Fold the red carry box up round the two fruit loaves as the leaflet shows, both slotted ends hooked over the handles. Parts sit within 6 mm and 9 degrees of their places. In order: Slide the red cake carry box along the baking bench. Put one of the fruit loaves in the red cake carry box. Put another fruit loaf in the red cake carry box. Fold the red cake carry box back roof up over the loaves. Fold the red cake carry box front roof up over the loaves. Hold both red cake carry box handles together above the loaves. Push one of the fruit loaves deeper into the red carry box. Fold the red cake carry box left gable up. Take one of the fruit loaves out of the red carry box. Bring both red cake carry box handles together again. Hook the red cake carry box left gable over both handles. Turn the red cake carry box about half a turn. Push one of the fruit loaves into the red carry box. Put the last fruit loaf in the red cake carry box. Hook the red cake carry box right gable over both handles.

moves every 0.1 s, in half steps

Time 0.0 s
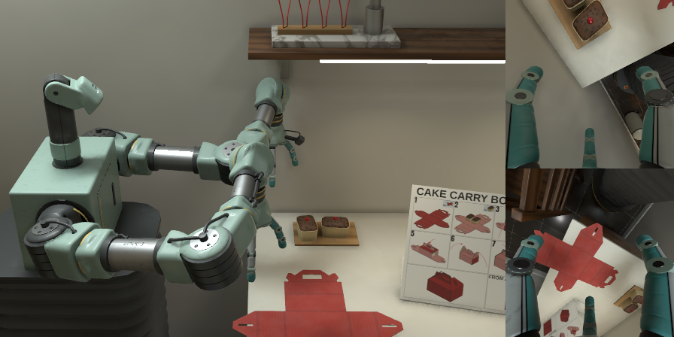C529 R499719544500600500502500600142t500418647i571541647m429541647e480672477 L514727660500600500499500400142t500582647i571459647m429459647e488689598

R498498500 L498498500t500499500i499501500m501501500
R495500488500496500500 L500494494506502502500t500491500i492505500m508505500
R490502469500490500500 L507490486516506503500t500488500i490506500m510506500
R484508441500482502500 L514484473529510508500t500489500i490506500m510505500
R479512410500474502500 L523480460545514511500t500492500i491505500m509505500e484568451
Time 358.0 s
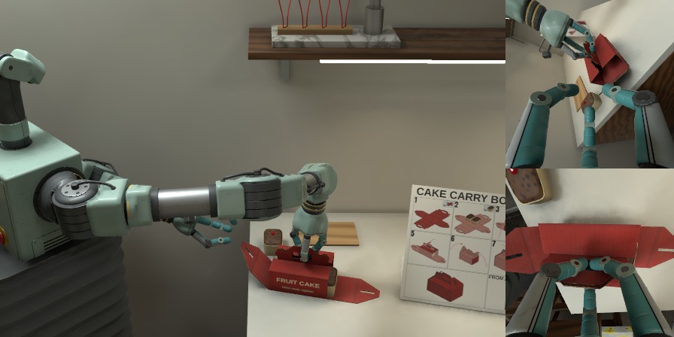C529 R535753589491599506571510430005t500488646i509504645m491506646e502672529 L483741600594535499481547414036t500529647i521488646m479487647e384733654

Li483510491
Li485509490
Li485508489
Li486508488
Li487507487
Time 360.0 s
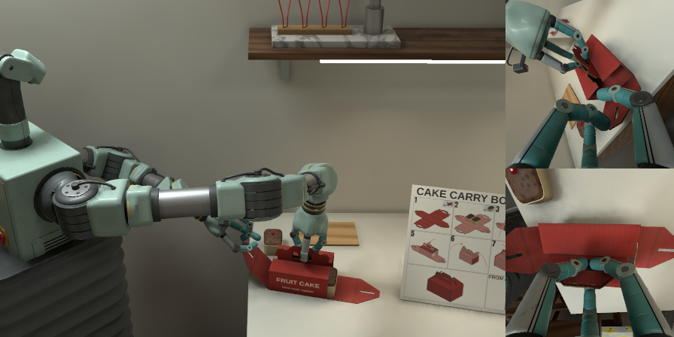C529 R535753589491599506571510430006t500488646i509504645m490506646e502672529 L504746597586550491466544417026t500520640i483510608m480489647e401718649

Rt500501500i501502501m501499500 L551528488
L545524489500504504500
L539522489
L535516491500502502500e527484468
L531510490e524484470
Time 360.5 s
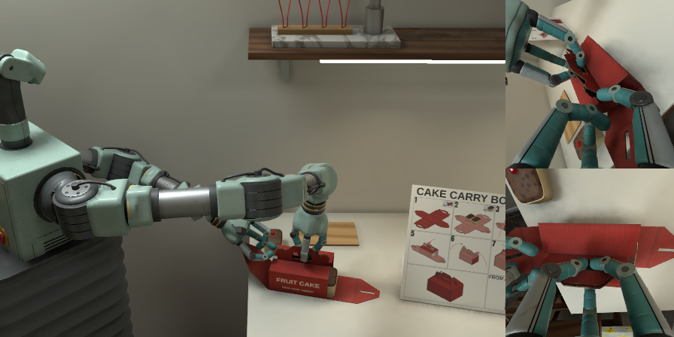C529 R535753589491599506571510430006t500488646i509504645m491506646e502672529 L514752595584553489463542418025t500520640i483510608m480489647e407716642

L525504494e522484476
L514502495
L506500498
hold
hold
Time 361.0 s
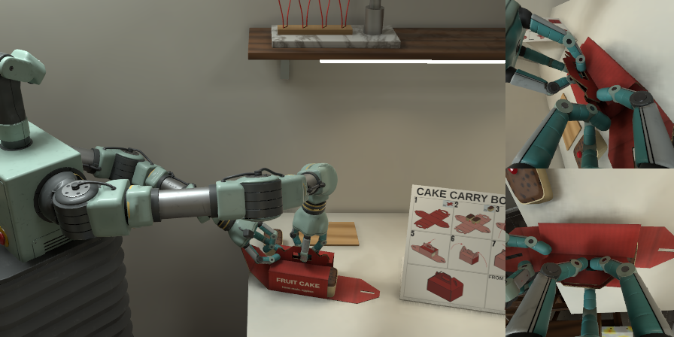C529 R535753589491599506571511430006t500488646i509504645m491506646e502672529 L518753594584553489462542418026t500521640i483510608m480489647e410714639

hold
Lt500489499m508505500
Lt500485500m508505501
Rt500499500i501502501m499500500 Lt500485499m508505501
Rt500501500m499500501 Lt500483496m508505499
Rt500499500m498501501 Lt500480491m510506498
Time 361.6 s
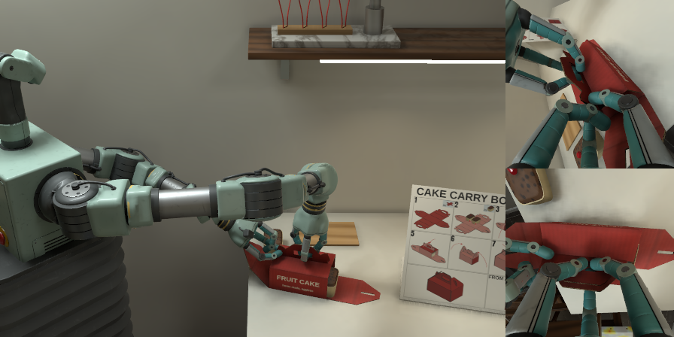C529 R535753589491599506571510430005t500488646i508505645m490505646e502672529 L518753594584553489462542418010t500505641i483510608m488492649e410714639

Lt500478486m510507497
Rt500501500m501500500 Lt500485489m510509496
Lt500494494
Lt500503499m509513495
Lt500511501
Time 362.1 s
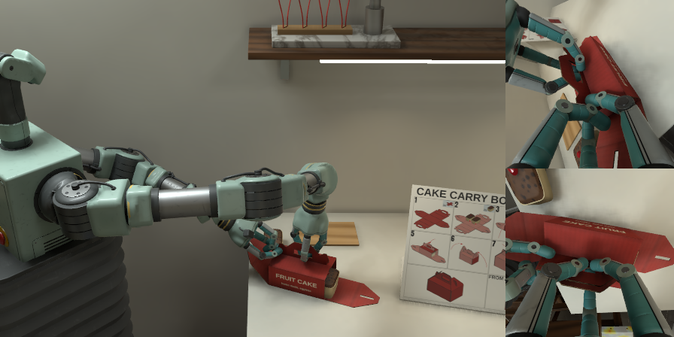C529 R535753589491599506571510430005t500489646i507505644m490506647e502672529 L518753594584553489462543418008t500503639i483510608m489491650e410714639

hold
Lt500501500
Lt500493497
Lt500487493m507506496
Lt500484489
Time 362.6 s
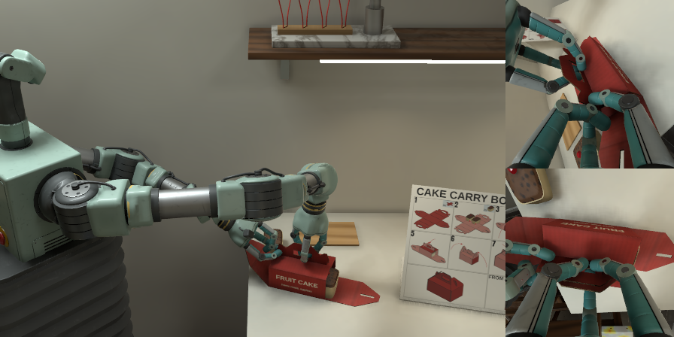C529 R535753589491599506571510430005t500489646i507505644m490506647e502672529 L518753594584553489462542418008t500506639i483510608m492494649e410714639

Lt500484489
Lt500484489
hold
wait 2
Rt500499500
R494502500500502500500t500497500i505502502m498501500
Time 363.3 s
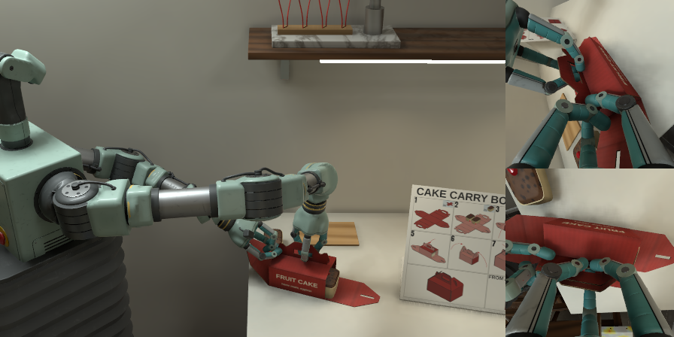C529 R535753589491599506571510430005t500489647i507505644m490506647e502672529 L518753594584553489462542418007t500501638i483510608m491490650e410714639

R494504500t500493500i509505502m494503500
R496504500500504500500t500491500i511506502m492505500 L498496500
R496506500498506500500t500492500i512506503 L496498500
R498504502498508500500t500494500i506503501 L496502500
R498506502498510500500t500498500m495503501
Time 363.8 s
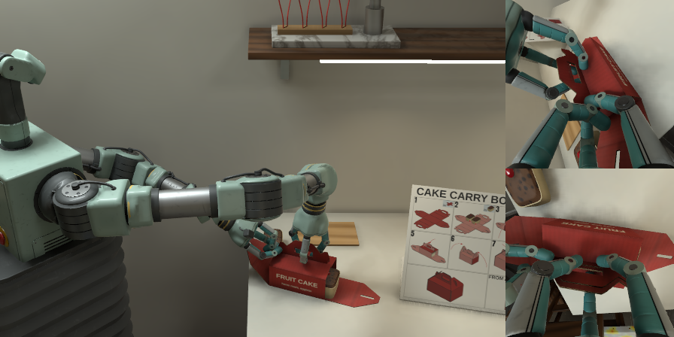C529 R535754589492599506568510428024t500478647i518510646m485509645e502673530 L518753594584553489462543418007t500500637i483510608m491488650e410714639

R498506502498512500500 L496502500
R498508502498512500500t500501500m495503502
R498506502500510500500 L496500500
R498506500t500501500m495503503
R496504500500504500500
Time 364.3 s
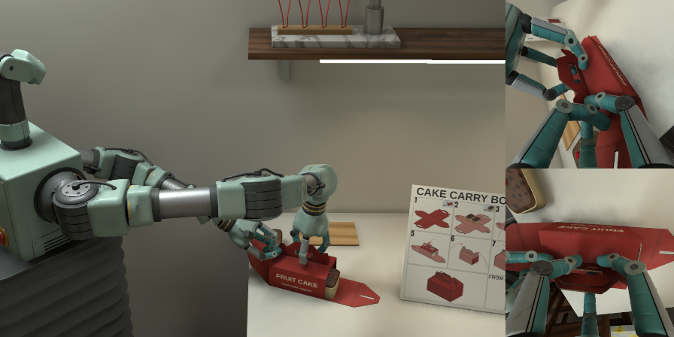C529 R535755590492600505563509423025t500479646i519511646m483510645e502673531 L518754594584553489462542418007t500499637i483510608m491488650e409714639

Rm494503503
hold
Rm494503504
Rm493503504
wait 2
Rm493503504 L496494500
hold
Rm492503504
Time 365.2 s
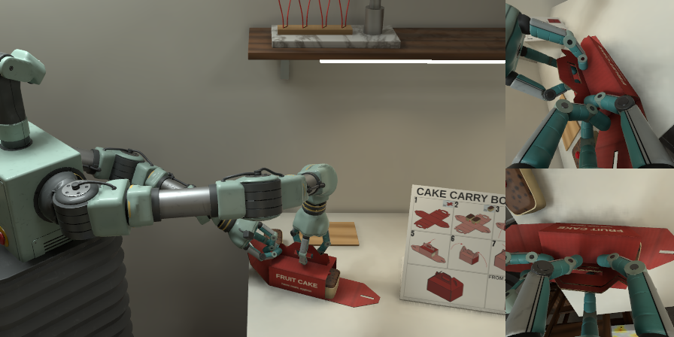C529 R535754590492600505562509422026t500479646i519511646m483510647e502673531 L518754594584553489462542418007t500499637i483510608m491488650e409715639

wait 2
Rt500505500i493496500m502498501
R496506498i492495500m504497500
Rt500505500i496498500m504497500
Rt500505500i496498500m504498500
Rt500504500m503498501
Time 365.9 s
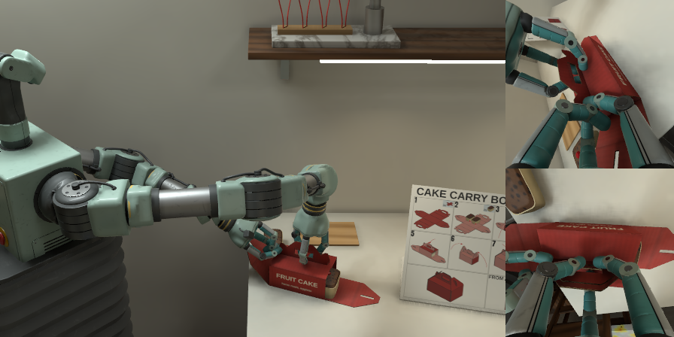C529 R535755589492600505562509422015t500485647i513507647m486508646e502673531 L518754594584553489462543418009t500498635i483510608m489488651e409714639

Rt500502500i499500500m501499501
Rt500504498i494497497m505497498
Rt500507497i491496496m508495496
hold
Rm506497498
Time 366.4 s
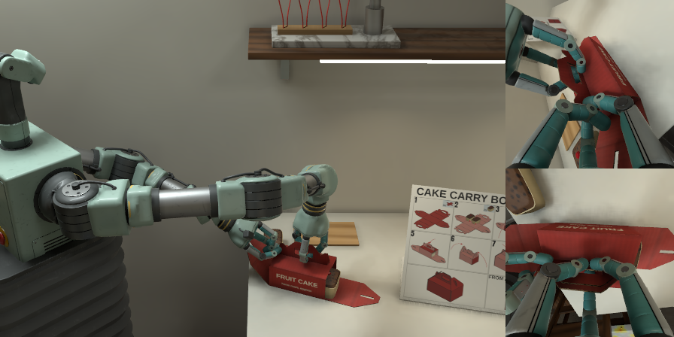C529 R535755590492600505562509422003t500490645i508504645m491505644e502674531 L518754594584553489462542418010t500497635i483510608m489488651e409714639

hold
R494502498i496499498
hold
hold
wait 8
Rt500501499i498500499m502499499
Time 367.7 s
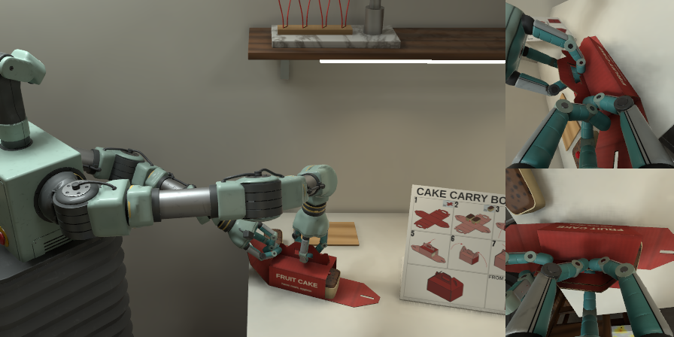C529 R535755590492600505562509422003t500490645i507503644m491505644e502674531 L518754594584553489462542418009t500497635i483510608m489488651e409715639

R496502498502500500500t500495500i504504501m497502501
R496502500502502500500t500488501i511508502m491506502
R498502502504502500500t500487501i513509502m489507502
R498500504504504498500t500490501i512508502m487508503
R500500504506504498500i506504501m486508505
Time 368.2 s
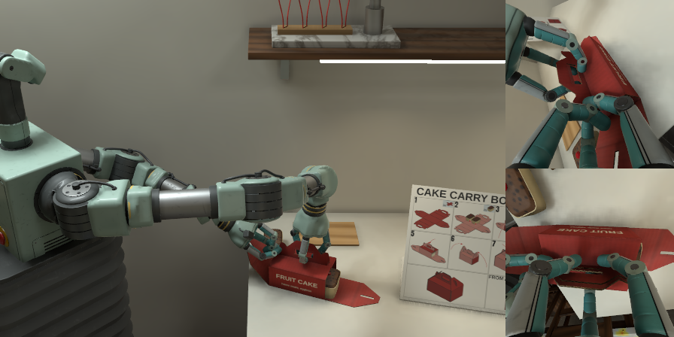C529 R536755590492599507561511422026t500476646i520512646m486508643e502674530 L518754594584553489462542418009t500497635i483510608m489488651e409714639

R500502504t500499500i502501500m486508505 L496496500
R500502504504504498500m487508505
Rm487508505
R496504500502502498500
R496504498m489507505
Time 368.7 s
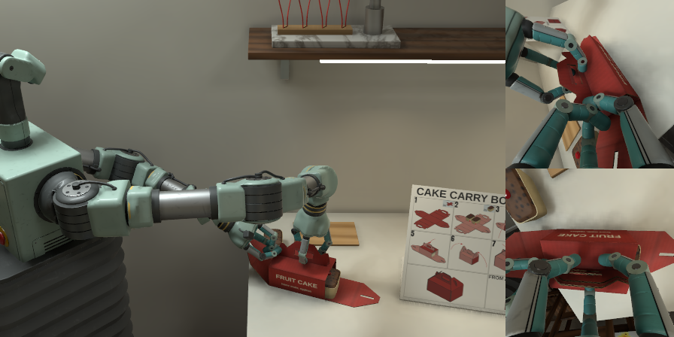C529 R536755591493599510560512421031t500476646i521512646m480511645e502674530 L518754594584553489462542418009t500497635i483510608m488490651e409715639

Rm489507505
hold
hold
Lt500508504m500502498
Rm491506504 Lt500514504m491497499
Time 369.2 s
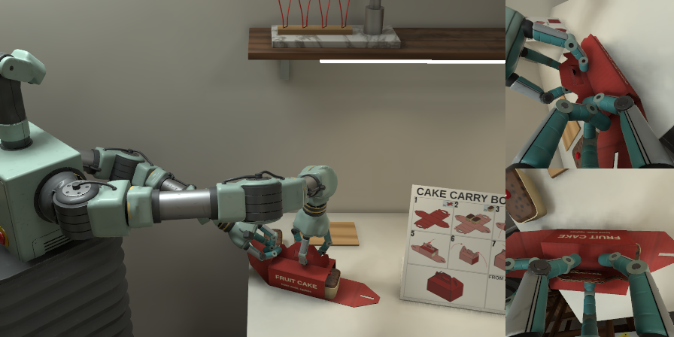C529 R536755591493599510560512421033t500476646i521512646m478513647e502674530 L518754594584553489462542418010t500497634i483510608m486492651e409715639

Lt500512502
R496500500m497503501 Lt500512501m491496499
Rm500501500 Lt500512500m495497498
Ri500501501m502499500 Lm498500498
Rm504498499 Lt500502502
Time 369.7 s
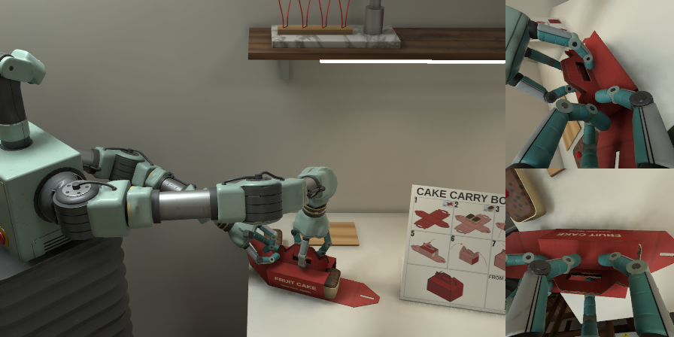C529 R536755591493599510560512421038t500476646i521511646m471517650e502675529 L518754594584553489462543418025t500518637i483510608m480488648e409714639

Rm506497499 Lt500496502m499500499
Rm507497498
Rm507496498 Lt500497501m498499499
Rm506497497 Lm498499499
Rm505497498 Lt500500501m498499498
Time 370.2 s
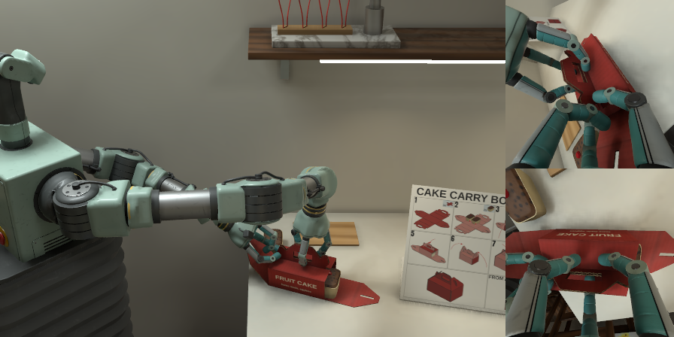C529 R536755591494599510560512421033t500476646i521511647m478513647e502674529 L518754594584553489462542418022t500514640i483510608m479488646e409714639

Ri500502500m504498498
hold
hold
Ri500502501 Lm498500499
Rt500502500i498501501m502499500 Lm498500498
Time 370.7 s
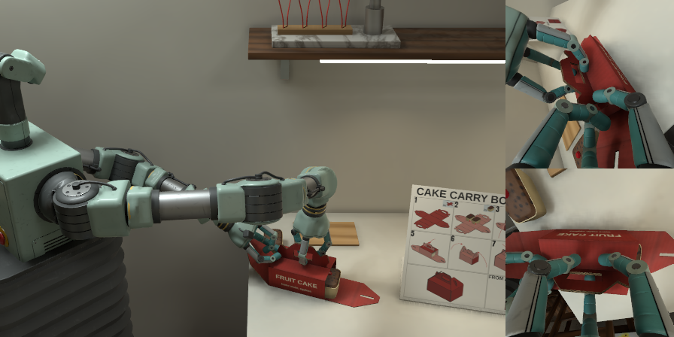C529 R536755591494599510560512421031t500476646i521512646m480511646e502674529 L518754594584553489462542418023t500514640i483510608m478487644e409714639

Rt500510501i491496501m508495501 Lm498499498
R496500498t500511500i490494500m509495501 Lm499499499
Rt500499499i498499498m501500499
R494500498t500498498i498499497m502499497
R494500498498500500500i499500497
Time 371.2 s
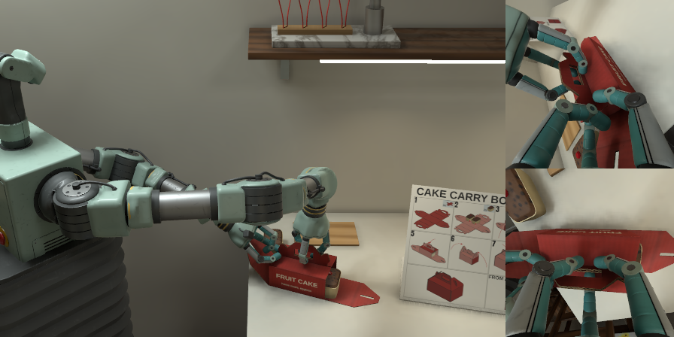C529 R536756591494599510560512421018t500481645i514508645m486508645e502675529 L518754594584553489462542418024t500514640i483510608m477486643e409714639

R494498496t500506498i494497498m505497498 Lm499500499
R494498496498500502500t500505499
R494498496 Lm498500498
R494498496498500502500m502499500
Rt500501500 Lm498499498
